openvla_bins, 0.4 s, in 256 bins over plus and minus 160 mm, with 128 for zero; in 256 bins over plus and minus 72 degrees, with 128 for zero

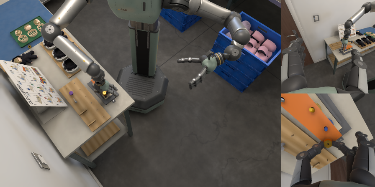R -241 -5 1431, 1 43 90, 100 -4 1, 17, tips 0 -18 144, 23 79 145, 0 17 146, -23 79 144. L 220 -102 1042, -92 38 11, -28 -82 50, 126, tips 0 76 145, 23 -74 147, 0 -74 147, -23 -74 147. Base. Camera 2175, -1 -42 -91

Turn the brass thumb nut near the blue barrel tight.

128 128 128 128 128 128 43 128 117 132 128 128 128 128 145 134 128 128 128 128 128 128 128 128 128 255 128 128 128 128 128 128 128 128 128 128 128 128 128 128 128
